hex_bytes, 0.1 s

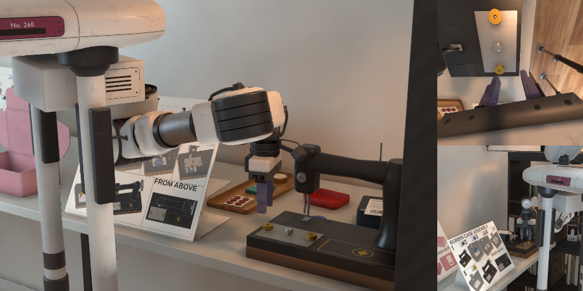R 104 525 1451, 0 100 0, -34 0 -94, 40. Base. Camera 1505, 0 26 97, 100 0 0

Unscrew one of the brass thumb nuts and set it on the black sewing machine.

7F47A08B3805817867A1F800800800
